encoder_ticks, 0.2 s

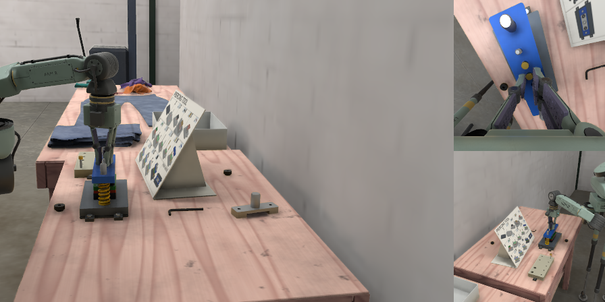R joints -86 108 61 128 -121 -101 84, 533 96 127, 1 3 -100, 73 -68 -2, 12. Torso joints 603. Base. Camera 48 -1152 497, 56 79 -25, 82 -57 4
1067,3278,2741,3499,673,895,3006,12,603,0,0,2048

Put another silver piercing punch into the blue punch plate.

1067,3278,2740,3499,673,895,3007,22,603,0,0,2048
